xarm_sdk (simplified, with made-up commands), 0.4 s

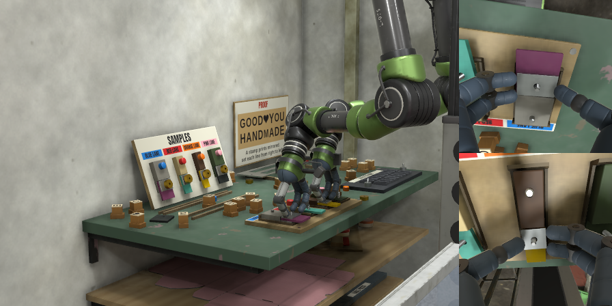R 274 27 28, -1 0 -100, 3 -100 0, 24, tips 0 -21 129, 12 20 131, -12 20 131. L 275 207 29, 0 0 -100, -3 100 0, 41, tips 0 30 129, 12 -29 130, -12 -28 130. Base. Camera -499 1587 435, 56 -81 -16, -82 -57 -1
right.set_servo_cartesian([274.4, 27.5, 28.5, -179.9, 0.8, 1.6])
right.set_gripper_position(159)
right.move_thumb(0.0, -20.8, 128.9)
right.move_index(11.5, 20.0, 130.6)
right.move_middle(-11.5, 20.0, 130.8)
left.set_servo_cartesian([275.2, 206.8, 29.2, 180.0, 0.0, -178.3])
left.set_gripper_position(276)
left.move_thumb(0.0, 29.7, 128.7)
left.move_index(11.5, -28.8, 130.3)
left.move_middle(-11.5, -28.0, 130.0)
base.move(0.0, 0.0, 0.0)

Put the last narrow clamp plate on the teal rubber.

right.set_servo_cartesian([285.0, 3.4, 72.1, -179.9, 0.8, 1.3])
right.set_gripper_position(214)
right.move_thumb(0.0, -24.7, 128.9)
right.move_index(11.5, 23.4, 130.6)
right.move_middle(-11.5, 23.4, 130.8)
left.set_servo_cartesian([299.5, 216.1, 72.3, 179.9, -0.2, -186.3])
left.set_gripper_position(343)
left.move_thumb(0.0, 34.4, 131.9)
left.move_index(11.5, -33.4, 133.3)
left.move_middle(-11.5, -34.4, 133.4)
